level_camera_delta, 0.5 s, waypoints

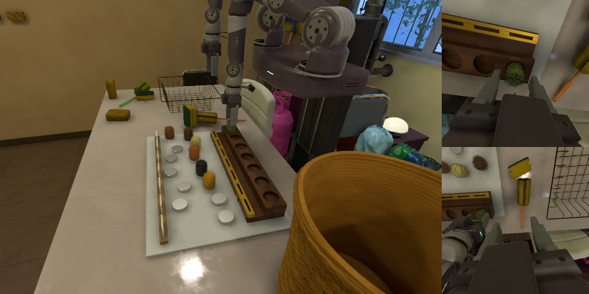R -30 300 1102, 0 100 1, -37 0 93, 59. L 61 471 969, 0 100 0, -24 -1 97, 59. Base. Camera 582, 2 54 84, 100 -3 0

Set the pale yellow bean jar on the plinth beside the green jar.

R487523448499503501500 L496462478499500500500 B500500500
